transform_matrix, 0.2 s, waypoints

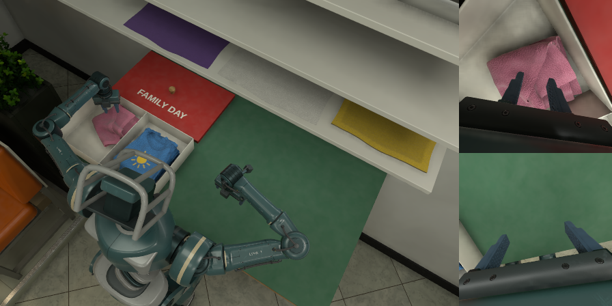R 343 -173 179, 9 3 -100, -8 -100 -3, 101. L 437 537 80, 0 1 -100, 62 -78 -1, 42. Base. Camera -132 -388 1420, 44 22 -87, 53 -85 5
right matrix: 0.993 -0.078 0.093 0.343 -0.081 -0.996 0.026 -0.173 0.091 -0.033 -0.995 0.179; gripper: 0.101
left matrix: 0.781 0.624 -0.004 0.437 0.624 -0.781 0.006 0.537 0.001 -0.007 -1.000 0.080; gripper: 0.042
base: 0.000 0.000 0.000

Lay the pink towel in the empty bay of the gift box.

right matrix: 0.993 -0.078 0.093 0.343 -0.081 -0.996 0.026 -0.173 0.090 -0.033 -0.995 0.179
left matrix: 0.780 0.626 -0.003 0.438 0.626 -0.780 0.005 0.537 0.001 -0.006 -1.000 0.079
